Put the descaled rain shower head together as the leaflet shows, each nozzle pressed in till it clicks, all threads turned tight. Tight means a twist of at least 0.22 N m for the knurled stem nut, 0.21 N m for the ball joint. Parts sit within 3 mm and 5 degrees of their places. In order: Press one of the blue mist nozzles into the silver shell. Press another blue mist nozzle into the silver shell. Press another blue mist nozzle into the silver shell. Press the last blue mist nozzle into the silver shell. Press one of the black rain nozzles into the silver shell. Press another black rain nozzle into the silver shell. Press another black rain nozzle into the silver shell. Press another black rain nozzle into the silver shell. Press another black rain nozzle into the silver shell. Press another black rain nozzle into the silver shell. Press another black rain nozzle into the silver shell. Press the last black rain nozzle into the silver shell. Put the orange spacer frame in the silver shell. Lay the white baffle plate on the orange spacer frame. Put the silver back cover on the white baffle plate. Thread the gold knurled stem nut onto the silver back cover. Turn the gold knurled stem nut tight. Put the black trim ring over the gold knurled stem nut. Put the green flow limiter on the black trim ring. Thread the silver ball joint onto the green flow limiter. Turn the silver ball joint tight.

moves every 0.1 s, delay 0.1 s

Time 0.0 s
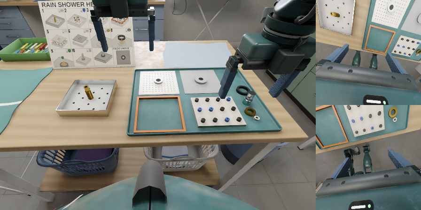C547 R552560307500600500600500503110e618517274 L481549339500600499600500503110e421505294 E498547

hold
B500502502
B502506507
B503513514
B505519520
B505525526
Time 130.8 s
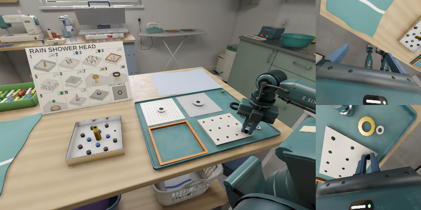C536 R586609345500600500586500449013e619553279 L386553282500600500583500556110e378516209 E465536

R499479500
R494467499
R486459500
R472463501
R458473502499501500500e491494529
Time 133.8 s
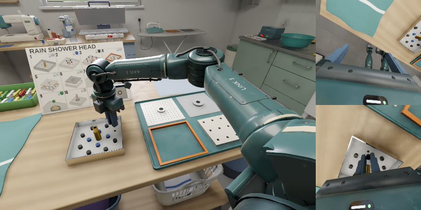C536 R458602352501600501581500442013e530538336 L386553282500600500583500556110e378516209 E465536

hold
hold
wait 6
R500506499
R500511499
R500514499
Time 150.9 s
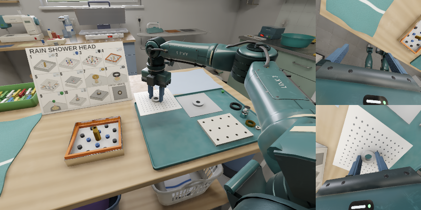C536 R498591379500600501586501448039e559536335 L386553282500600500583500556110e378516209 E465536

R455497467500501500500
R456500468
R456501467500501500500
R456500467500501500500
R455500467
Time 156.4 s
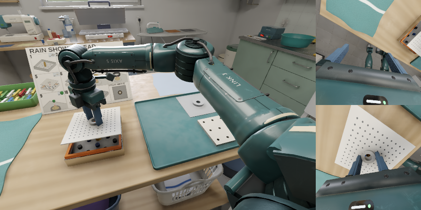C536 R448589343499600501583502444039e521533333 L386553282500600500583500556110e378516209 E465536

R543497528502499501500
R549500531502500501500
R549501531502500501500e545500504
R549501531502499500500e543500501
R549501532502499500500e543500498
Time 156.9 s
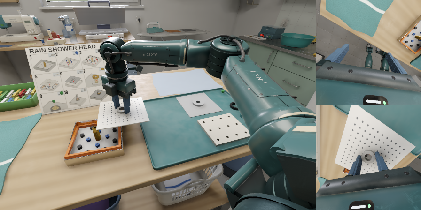C536 R471588357497600504584505445039e542533336 L386553282500600500583500556110e378516209 E465536

R550500532502500501500
R550500531502500501500
R549503531502499501500
R546508530502499501500
R538521524
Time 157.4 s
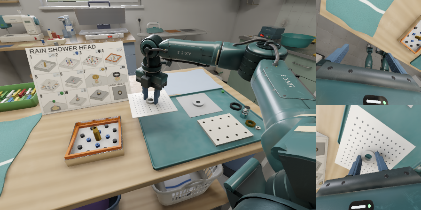C536 R496589373495600507584508447039e563535334 L386553282500600500583500556110e378516209 E465536

R527534517501500500500
R515539509
R505535504
R500526500
R499518499
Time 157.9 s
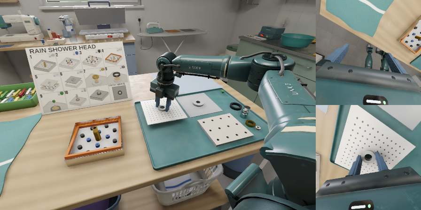C536 R506605379495600508584509447039e570541333 L386553282500600500583500556110e378516209 E465536

R500511500
R500508500
R500504500
hold
hold
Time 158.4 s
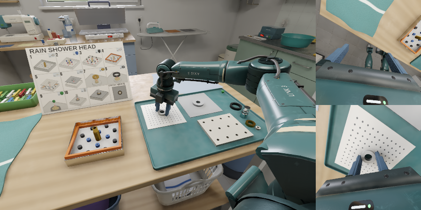C536 R506610379495600508584509447039e569544333 L386553282500600500583500556110e378516209 E465536

R500500500500500500513
hold
hold
R500501499
R500499499
R500490499
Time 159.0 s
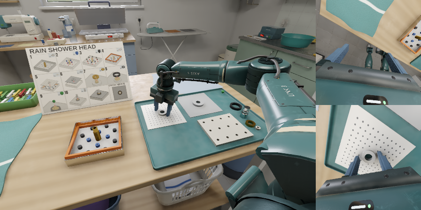C536 R506610379495600508585509447052e569543333 L386553282500600500583500556110e378516209 E465536

R499479499500500500470e501488499
R494465494500501500500e500483499
R487459487500503500500e497484500
R476465476499508500500
R468479467498514499500
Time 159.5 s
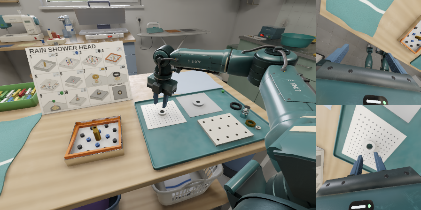C536 R503596375495600508583509445028e569538333 L386553282500600500583500556110e378516209 E465536

R463491461498517499500
R461497459498517500500
R460500457498516500500
R460501458498516500500
R459501457498516500500e463494504
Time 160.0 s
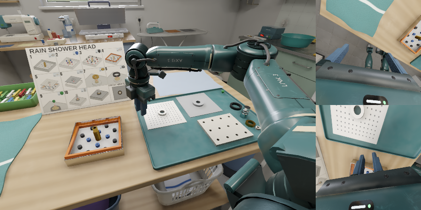C536 R483592355498600507564506423022e558535335 L386553282500600500583500556110e378516209 E465536

R460500458498516500500e462493502
R460500458498516500500e460494500
R460500458497516500500e458497498
R461501459497516500500e459498496
R465502463498516500500e461498494
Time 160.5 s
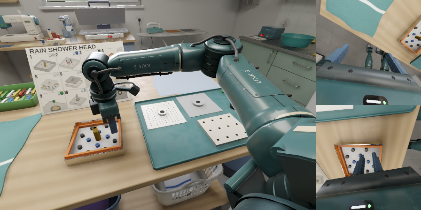C536 R462592333500600503539503408022e538532336 L386553282500600500583500556110e378516209 E465536

R472504469499513500500
R479506478499509500500
R488508486
R493508493
R497505497
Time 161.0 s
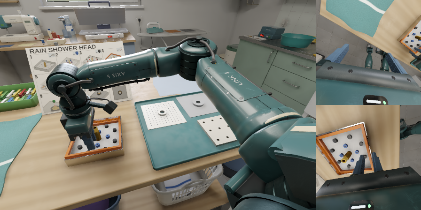C536 R450595321501600502523502403022e523532333 L386553282500600500583500556110e378516209 E465536

R499502500
hold
hold
hold
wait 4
R500503500497500499500
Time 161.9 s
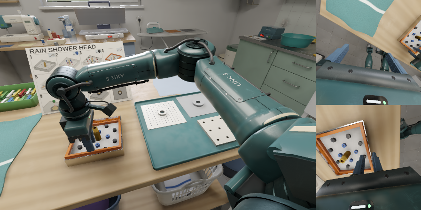C536 R450596321500600502523502403022e522533333 L386553282500600500583500556110e378516209 E465536

R500507500494500499500
R499510501492500498500
R499510501491501498500
R499510500493501498500
R500509500495500499500
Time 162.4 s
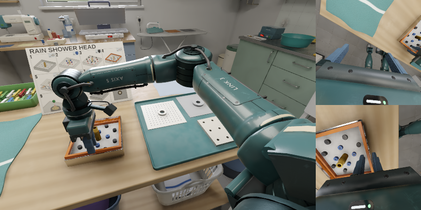C536 R449600321503599490522490403022e521537334 L386553282500600500583500556110e378516209 E465536

R500508499
R500507499
R500504500
R500502500
hold
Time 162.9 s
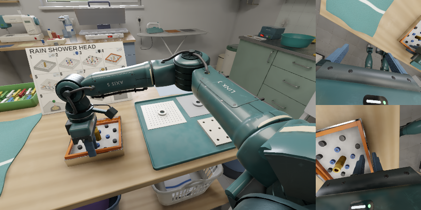C536 R449603321504599487523487404022e521540334 L386553282500600500583500556110e378516209 E465536

R500500500500500500478
hold
hold
hold
hold
hold
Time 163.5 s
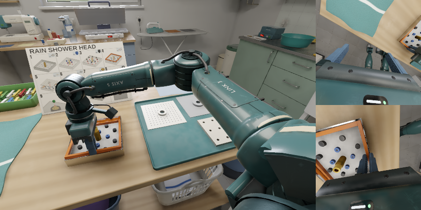C536 R449603321504599487523487404007e521540334 L386553282500600500583500556110e378516209 E465536

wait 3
R500500501
R501500502
R501500502
R501500502
hold
R500501501501500500500
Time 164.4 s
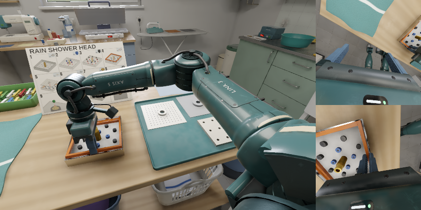C536 R450603322504599487523487404007e521540334 L386553282500600500583500556110e378516209 E465536

R500502500502500500500
R500503500503500501500
R500502500
R500502500
hold
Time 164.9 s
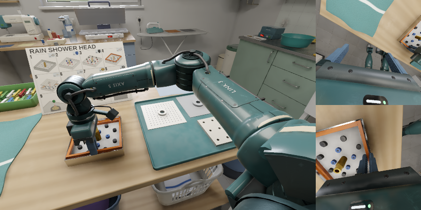C536 R450604322503599490523489403007e521540334 L386553282500600500583500556110e378516209 E465536

hold
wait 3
R500500501
R500500501500500500510
hold
hold
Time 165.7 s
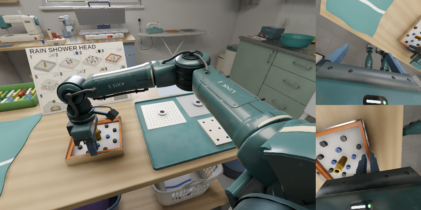C536 R450604322503599490523490403016e521540334 L386553282500600500583500556110e378516209 E465536

hold
hold
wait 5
R500490500
R502479502500499500537
R509471510500496500500
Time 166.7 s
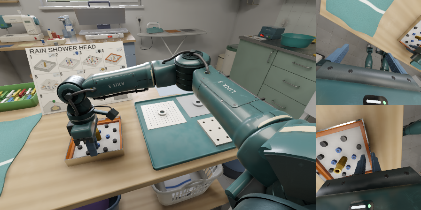C536 R450603322503599490523489403017e521539334 L386553282500600500583500556110e378516209 E465536

R519470519501493500500
R529480530501489501500
R536492538502485502500
R539499541502484501500e538500505
R540500541502484501500e537500503
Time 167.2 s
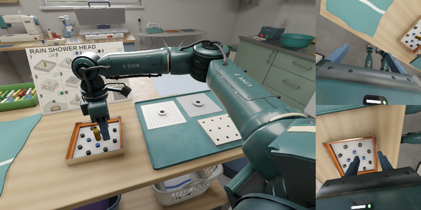C536 R461592333503600492538491408054e533535336 L386553282500600500583500556110e378516209 E465536

R540500541502484501500e536500501
R541501542502483501500
R540500541502483501500
R540500541502484501500
R539500541502484502500
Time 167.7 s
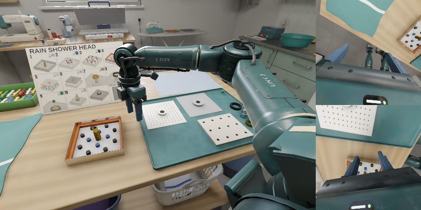C536 R482592354502600496563495423054e552535336 L386553282500600500583500556110e378516209 E465536

R538501540502484502500
R536503538502484501500
R532505533502484501500
R525510526502488501500
R518514518501494500500
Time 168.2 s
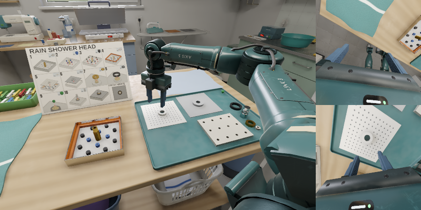C536 R501593374500600499583499444054e564538335 L386553282500600500583500556110e378516209 E465536

R510514510501498500500
R504511505
R501507501
hold
hold
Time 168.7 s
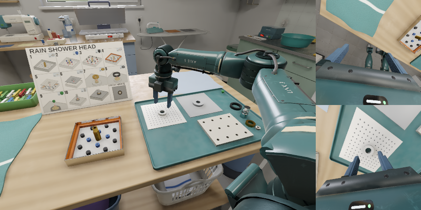C536 R507599379500600500586500449054e566541334 L386553282500600500583500556110e378516209 E465536

hold
hold
R500508500e498499501
R500516500
R500522500
R500524500
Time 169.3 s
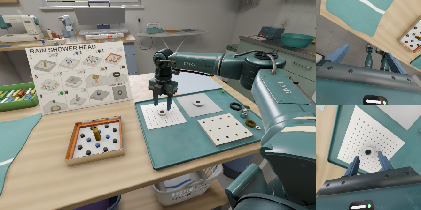C536 R507603379500600500586500449054e565541334 L386553282500600500583500556110e378516209 E465536

R499519500
R499512500
R500505500
hold
hold
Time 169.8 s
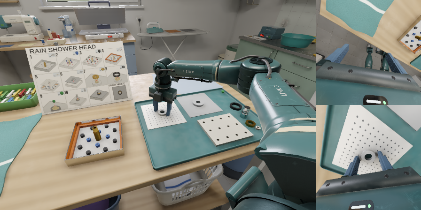C536 R506610379500600500586500449054e565544335 L386553282500600500583500556110e378516209 E465536

R500500500499500500460
R500500500499500500460
R500500500500500500460
R500500500500500500460
R500498500
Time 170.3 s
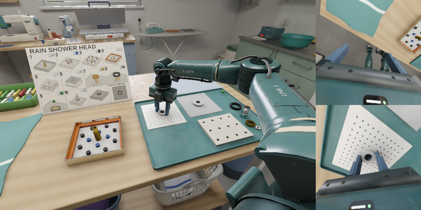C536 R507610379500600500586500449039e565544335 L386553282500600500583500556110e378516209 E465536

R500491500
R499480500
R496467498
R491458495
R480460488
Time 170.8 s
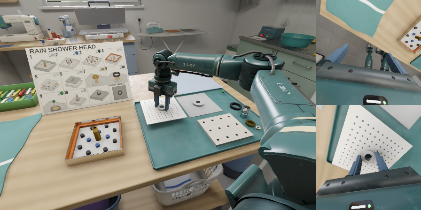C536 R506601378500600500586500448039e565542334 L386553282500600500583500556110e378516209 E465536

R468469480
R460483474500500499500
R456493472e473492504
R455499471500501500500e469493504
R454500471
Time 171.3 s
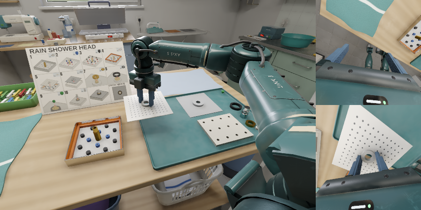C536 R487590367501600500586500448039e556536336 L386553282500600500583500556110e378516209 E465536

R454500471
R454500471
R455500470500501500500
R455500471
R457500472
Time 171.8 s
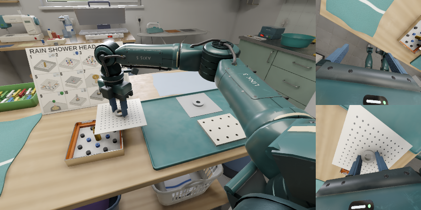C536 R463590353501600500585499447039e537535337 L386553282500600500583500556110e378516209 E465536

R461502475
R467504479501500500500
R475507484
R485508490
R493508495
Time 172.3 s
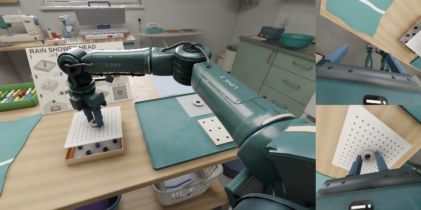C536 R446592342501600501585500447039e520535333 L386553282500600500583500556110e378516209 E465536

hold
R499501500
hold
hold
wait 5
R501501500499501501500
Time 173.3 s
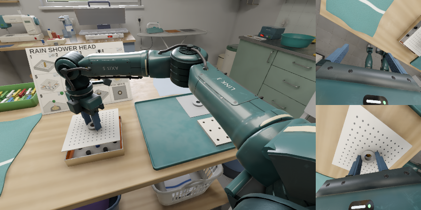C536 R445593341501600501585500447039e518536333 L386553282500600500583500556110e378516209 E465536

R501503500498501502500
R501508500
R500511499499500501500
R500513499
R500513500
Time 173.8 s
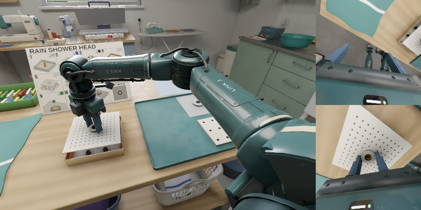C536 R445597341499600499584501446039e519538333 L386553282500600500583500556110e378516209 E465536

R500513500
R500514500
R500514500
R500513500
R500511500
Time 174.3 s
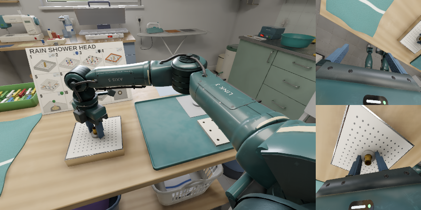C536 R445604341499600499584501446039e519542333 L386553282500600500583500556110e378516209 E465536

R500508500
R500504500
hold
R500502500
hold
hold
R500500500
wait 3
R500500500500500500510
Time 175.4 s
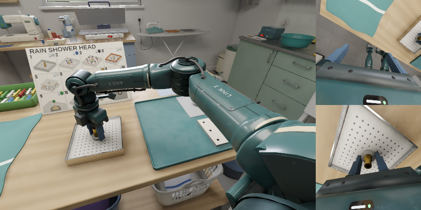C536 R445607341499600499584501446039e519544333 L386553282500600500583500556110e378516209 E465536

hold
hold
hold
R500497500
R500489500
R502478501500500500521
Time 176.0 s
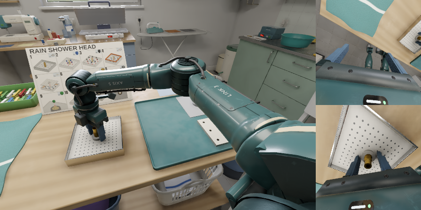C536 R445606341499600499584500446049e519543333 L386553282500600500583500556110e378516209 E465536

R507467504
R517466509
R532478518
R543492524501500500500
R548499527
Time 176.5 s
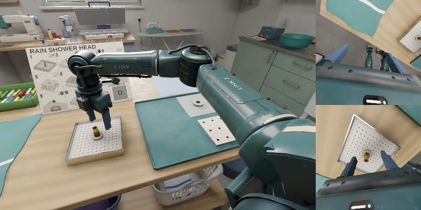C536 R452593345499600499584501446070e526537335 L386553282500600500583500556110e378516209 E465536

R548500527500499500500
R548500527
R548500526
R548500527
R548500526e537499495
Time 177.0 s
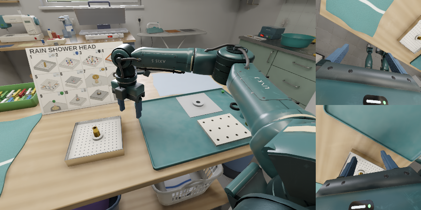C536 R478593358498600500585501447070e549538337 L386553282500600500583500556110e378516209 E465536

R548500526501500499500e534499494
R548500527e531499493
R548501526
R548501526
R548500526500499500500
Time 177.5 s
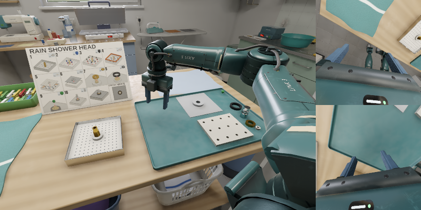C536 R503593372499600500585501447070e567538334 L386553282500600500583500556110e378516209 E465536

R548500527
R548500527
R548500526
R549500526
R547502525500499499500
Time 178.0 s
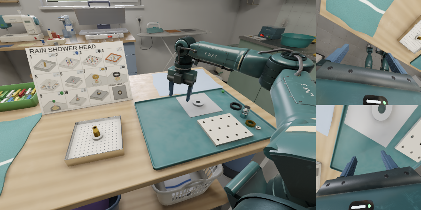C536 R528593385499600500585501448070e578540330 L386553282500600500583500556110e378516209 E465536

R544505523
R538509521
R529514516
R518517510
R509515505
